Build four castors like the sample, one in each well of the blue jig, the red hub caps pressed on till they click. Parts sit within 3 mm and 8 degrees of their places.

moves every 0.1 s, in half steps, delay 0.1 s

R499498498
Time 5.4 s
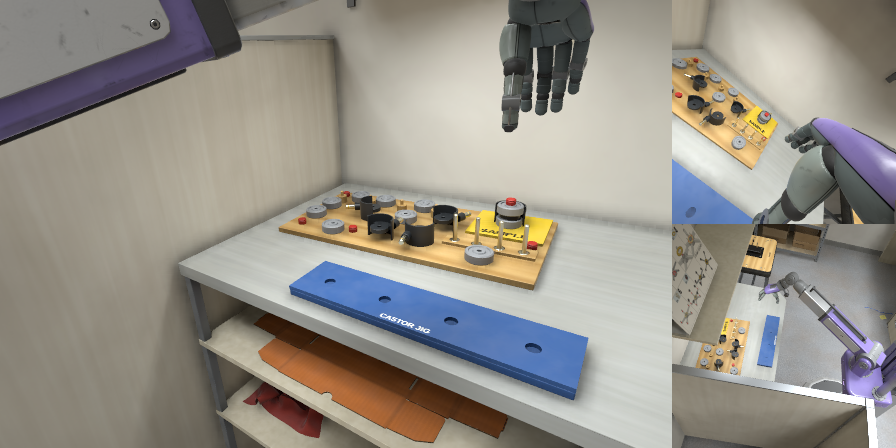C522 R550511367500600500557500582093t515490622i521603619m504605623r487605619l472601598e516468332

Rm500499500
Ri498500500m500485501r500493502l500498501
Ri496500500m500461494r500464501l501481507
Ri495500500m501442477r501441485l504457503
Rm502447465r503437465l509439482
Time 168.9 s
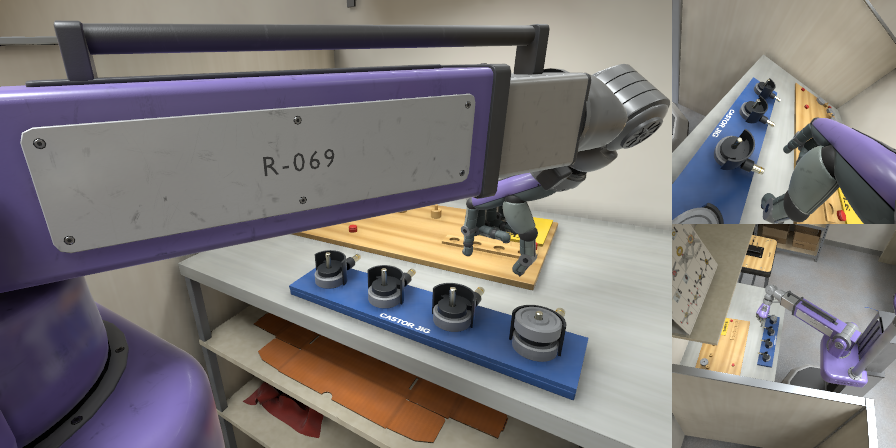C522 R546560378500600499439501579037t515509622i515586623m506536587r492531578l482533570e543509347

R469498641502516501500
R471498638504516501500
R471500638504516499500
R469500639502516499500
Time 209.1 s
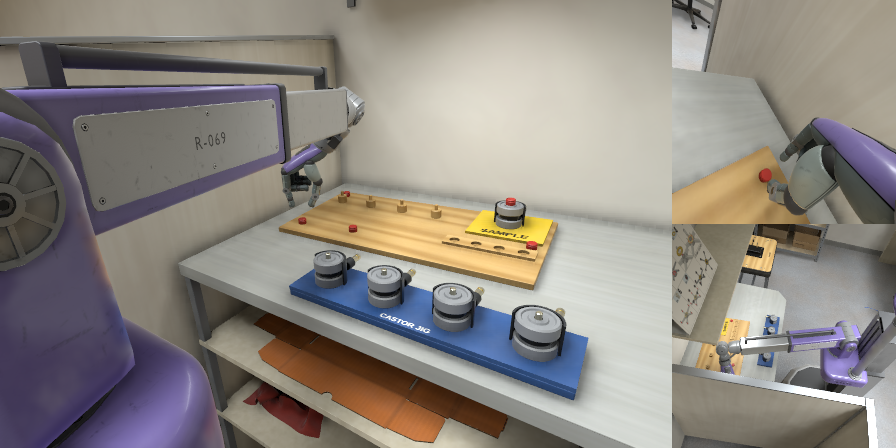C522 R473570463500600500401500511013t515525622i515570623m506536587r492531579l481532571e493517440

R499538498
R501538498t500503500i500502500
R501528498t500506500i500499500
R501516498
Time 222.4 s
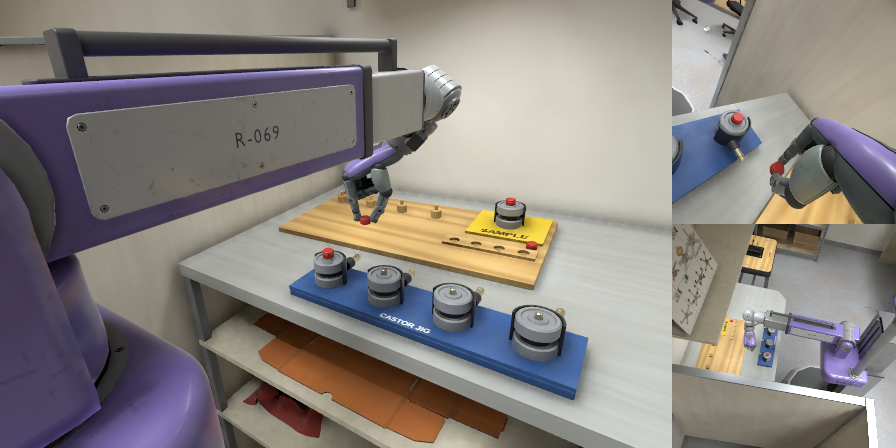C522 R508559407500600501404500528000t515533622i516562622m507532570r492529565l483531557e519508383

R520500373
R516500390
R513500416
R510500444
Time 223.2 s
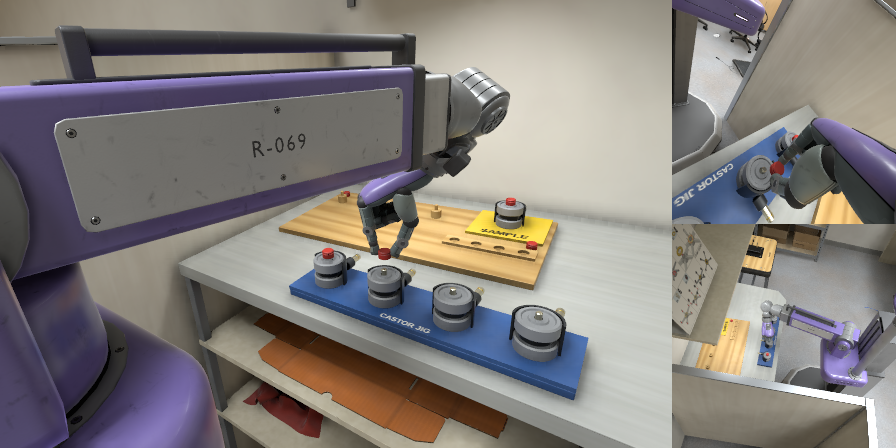C522 R511559381500600500404500528000t515533622i516562622m507533570r492529564l483531557e520508360

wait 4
R501502496
R500506492
R499510488
R496510486
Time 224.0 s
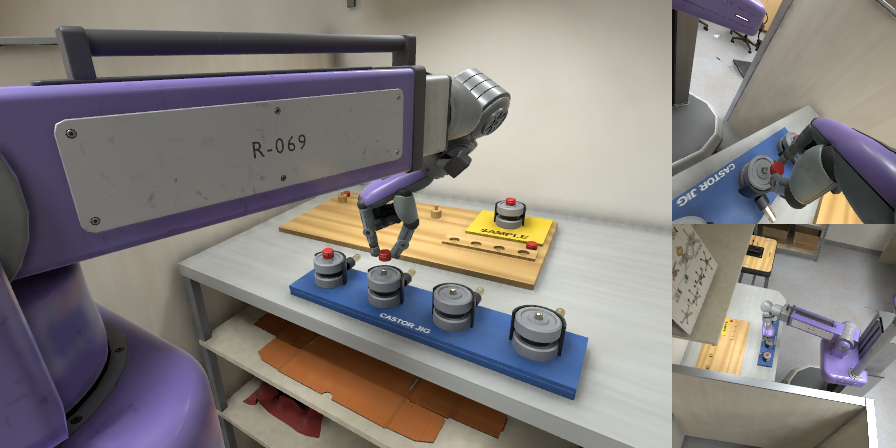C522 R511560380500600500404500528000t515533622i516562622m507533570r492529564l483531557e520509359

R497508490
R498504494
R499504498
R500506500
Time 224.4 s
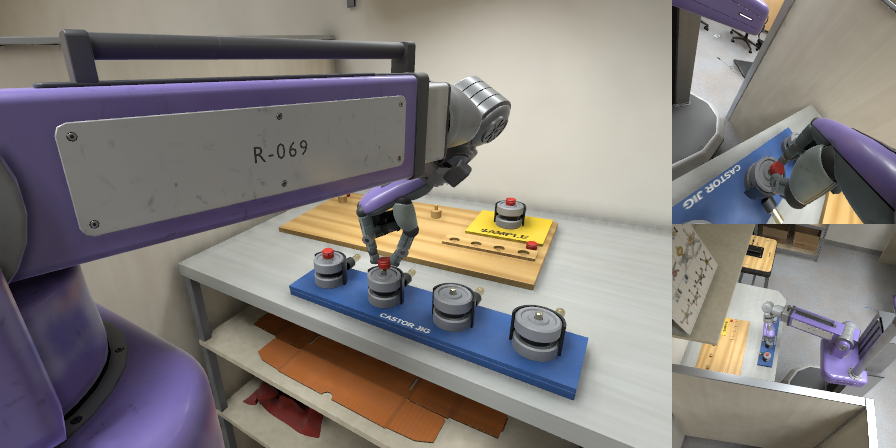C522 R511562378500600500404500528000t515533622i516562622m507533570r492529564l483531557e519511358

R500508500
R499506498
R499504498
hold
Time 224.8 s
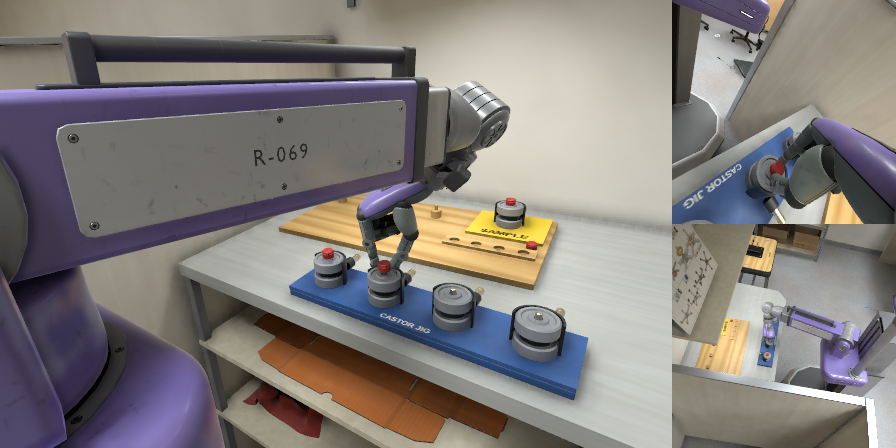C522 R511563378500600500404500528000t515533622i516562622m507533570r492529564l483531557e519512358

hold
hold
R500502500t500504499i501495499r500500499
R500504500t499500500i500501500r500500501
R502504499t500499500r499500500
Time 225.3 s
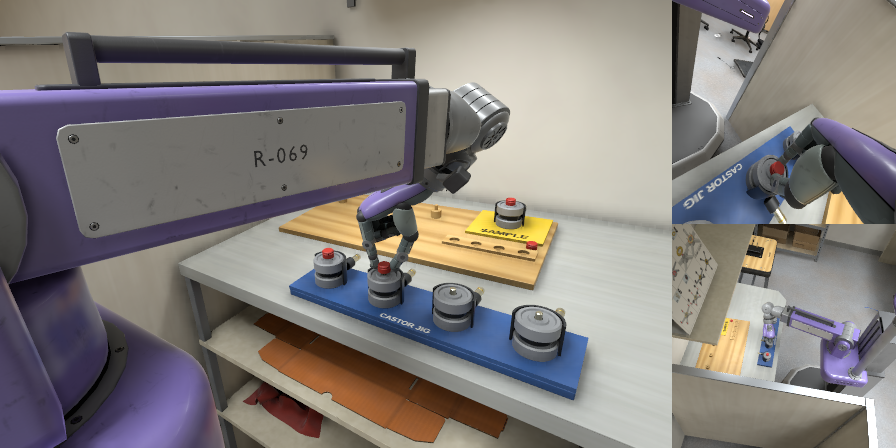C522 R511564378500600500404500528000t515533622i516562622m507533570r492529565l483531557e519512358

Rr500500499
Rt501499500i500501500r500500499
R499498498t500499500
Rt500495500i499505501m500500501r500500501l500500501
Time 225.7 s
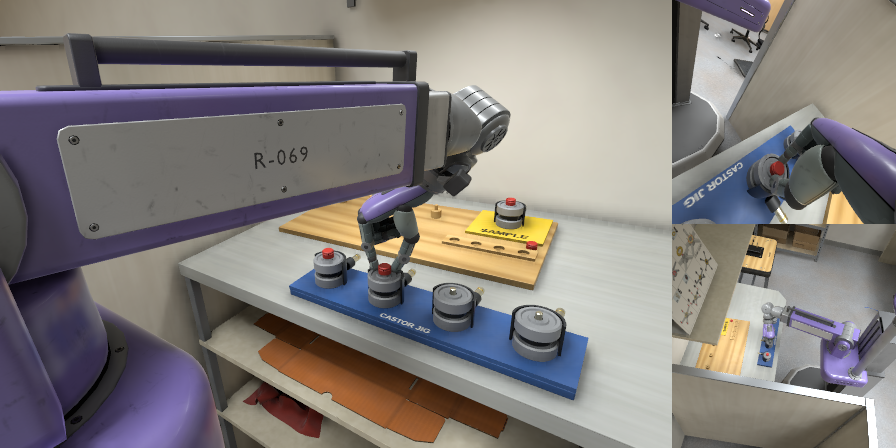C522 R511564378500600500404500528002t515532622i516564622m507533570r492529565l483531557e519512358

Rt500494500i499506501m500502505r500500504l500500502
Rm500501510r499502509l500500509
Rt500497500i500502500m499502512l500500506
Rm499501507r499502507l500501509
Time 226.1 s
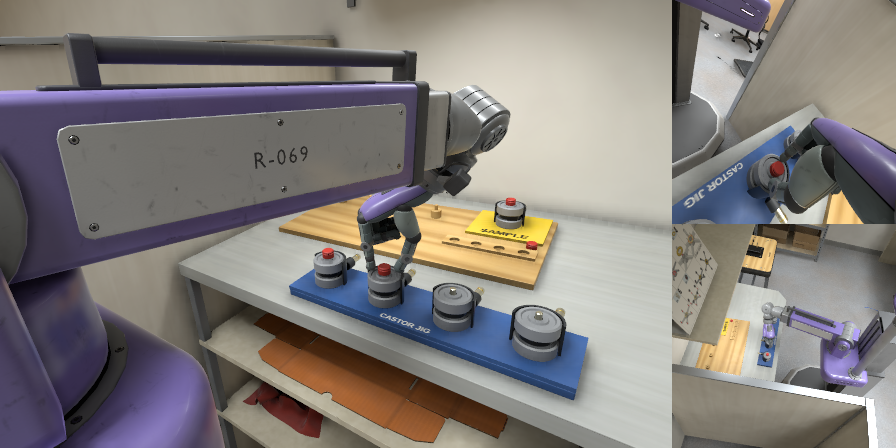C522 R511564378500600500404500528010t515527622i515570623m507534574r492529569l483531560e519512358

R499488498m499502505r500501503
R499478498m500501503r500501503l500501506
R500472500m500501503r500500502l500501502
R500476506500502500500m500501503r500500501l500501502
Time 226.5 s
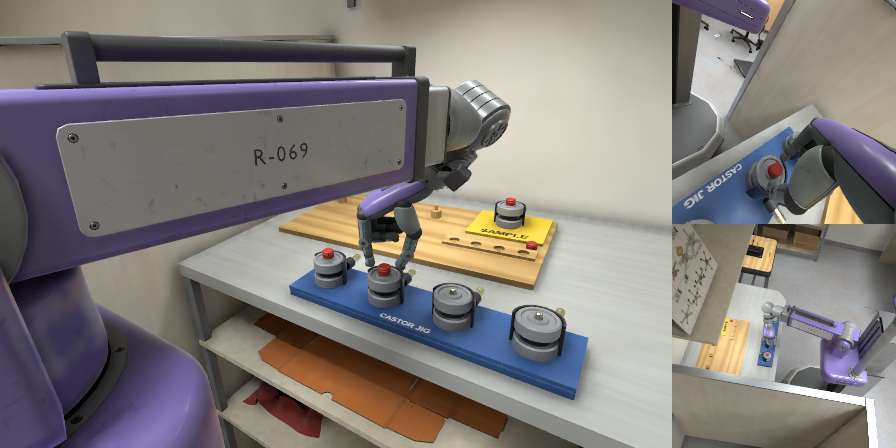C522 R511562378500600500404500528012t515525622i515570623m506536584r491531577l482531568e519510358

R498484530500506500500l500501502
R493494560500514500500
R490500596501522502500m500500501
R489500623501530502500
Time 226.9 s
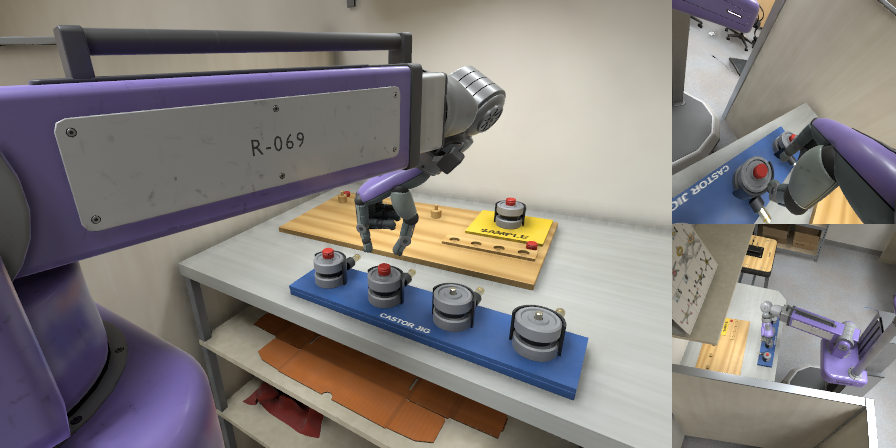C522 R510559386501600500406501534013t515525622i515570623m506536586r491531578l482532570e519508366

R488500640500532500500
R486498642502534499500
R486498642504534499500
R486498642504536501500
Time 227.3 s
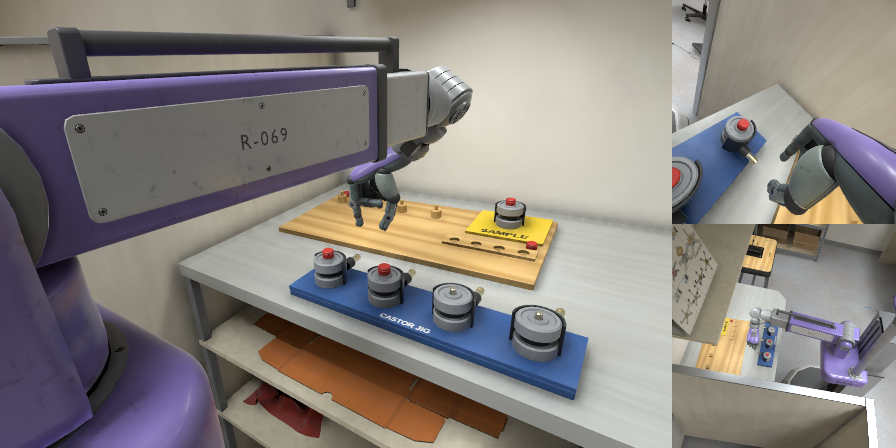C522 R508559414500600499416501554013t515525622i515570623m506536587r491531578l482532570e517508386

R486498642502534501500
R486498642502534499500
R486498642504534499500
R486500642504534499500
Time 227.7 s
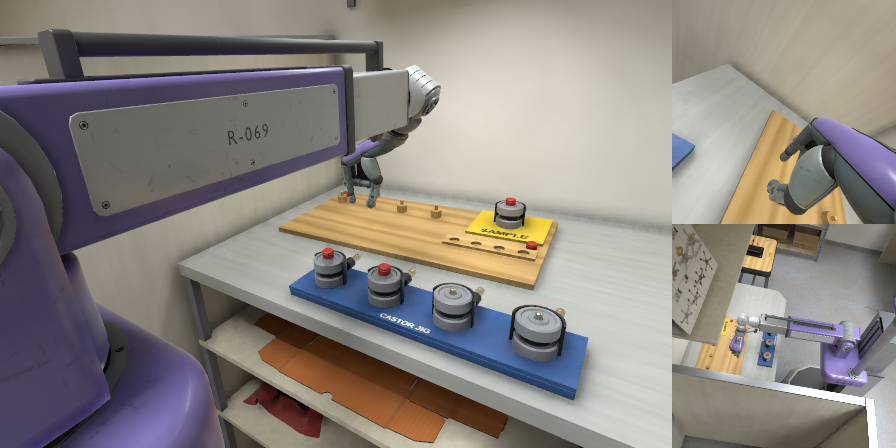C522 R505559443500600499431501572013t515525622i515570623m506536587r491531578l482532570e513508408

R488502640502534499500
R486506642502534499500
R487512644504536499500
R488518642504534499500
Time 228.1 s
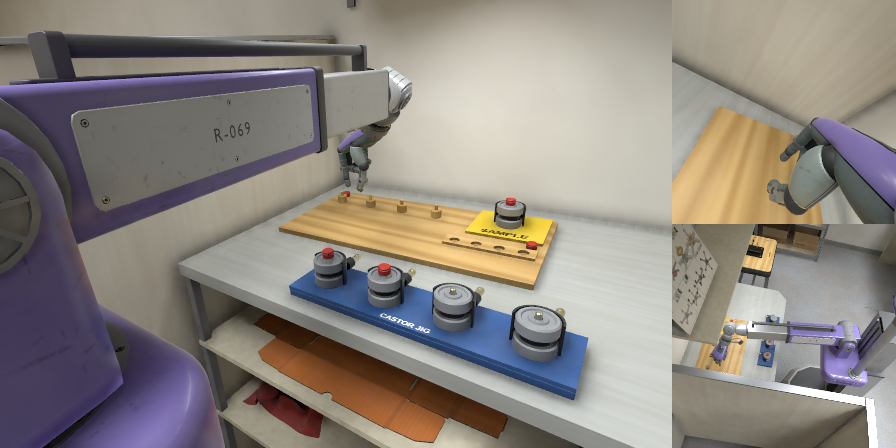C522 R503560469500600498447501585013t515525622i515570623m506536587r491531578l482532570e510509425

R488522634504532499500
R489522621502530499500
R491518598502524499500
R493514574504518499500
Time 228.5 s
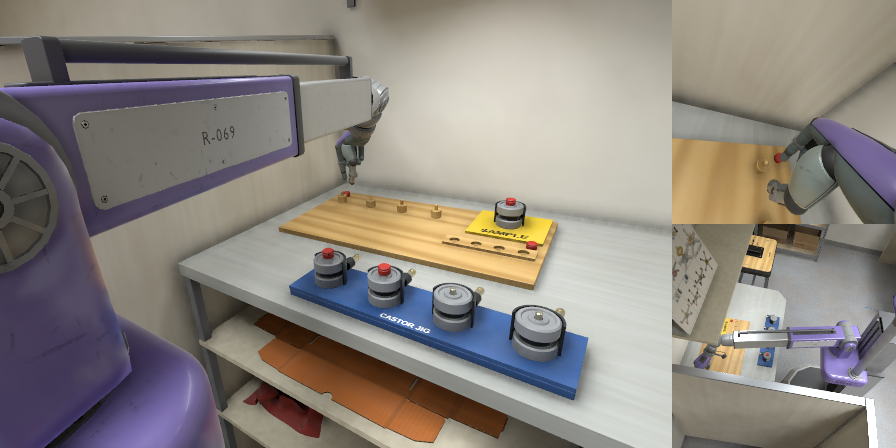C522 R500565499500600499469501595013t515525622i515570623m506536587r491531578l482532570e503514452

R497510542504512499500
R499504519
R500500506
hold
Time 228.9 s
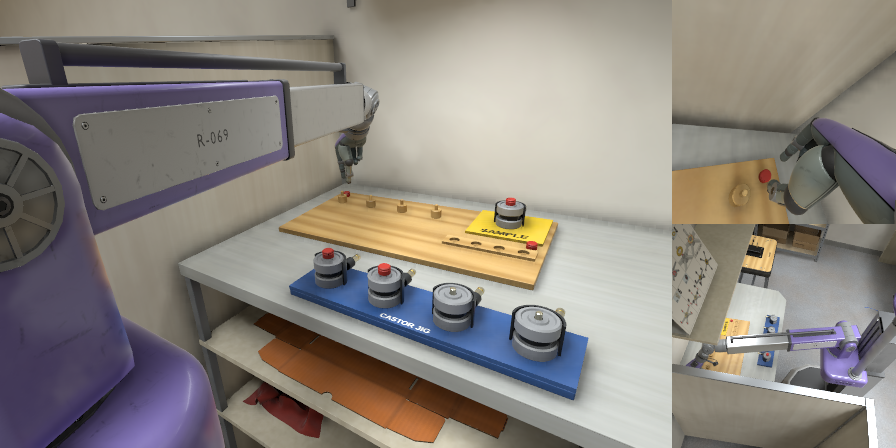C522 R500567507500600500476500597013t515525622i515570623m506536587r491531578l482532570e501515457

hold
hold
hold
hold
R501496496
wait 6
R501502498
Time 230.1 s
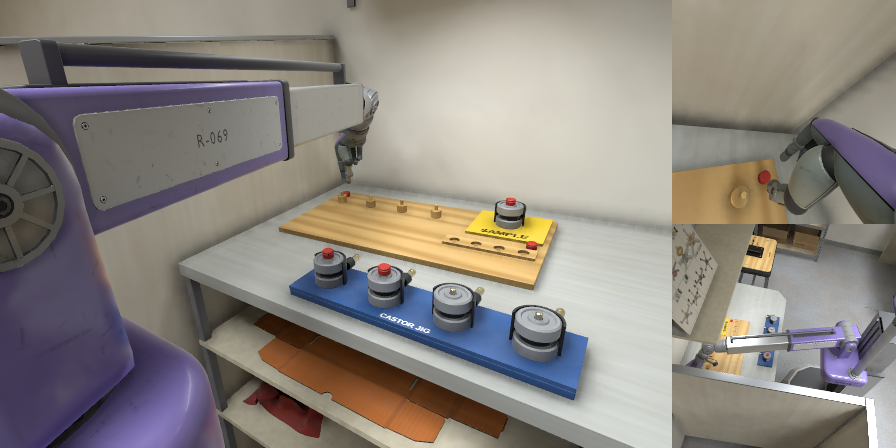C522 R499567507500600500476500597013t515525622i515570623m506536587r491531578l482532570e501515457

R501508498
R503520497
R501532498
R501540498500502500500
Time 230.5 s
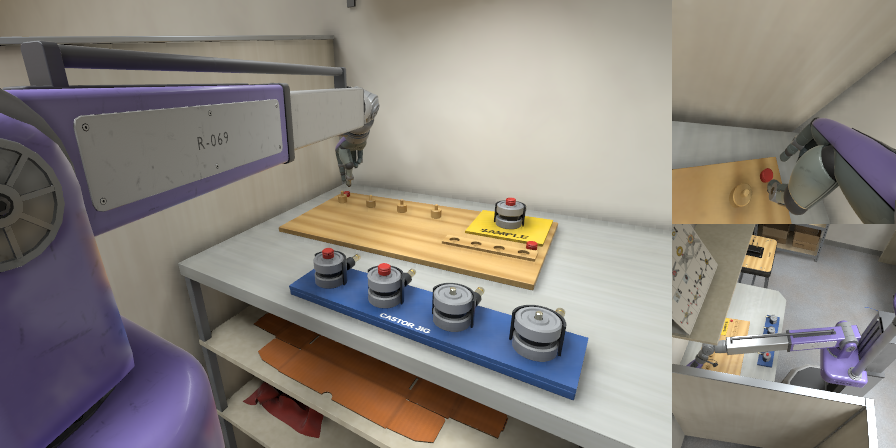C522 R500571507500600500476500597013t515525622i515570623m506536587r491531578l482532570e502519457

R501538498t500502500i500499500
R501528498t500505500i500496500
R499516498
R499504498t500505500i500495500
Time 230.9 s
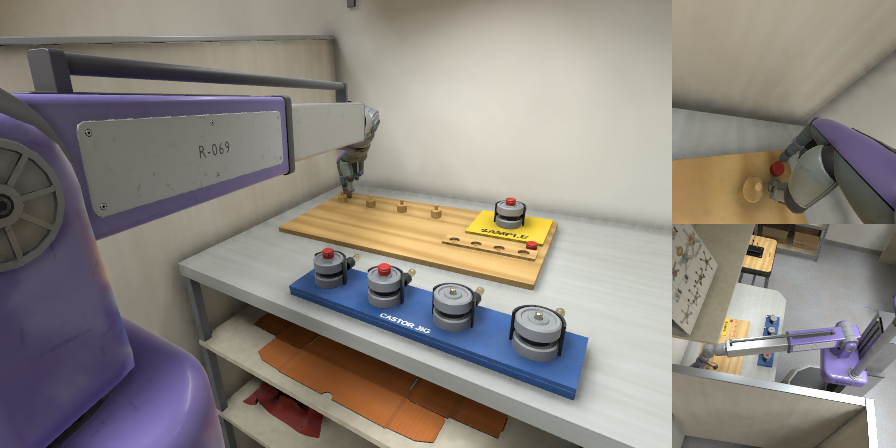C522 R500578507500600500476500597009t515528622i515567623m506536587r491531578l482532570e502525457

Rt500505500i500495500
Ri501495499
Rt501506499i501495499
Rt501506499
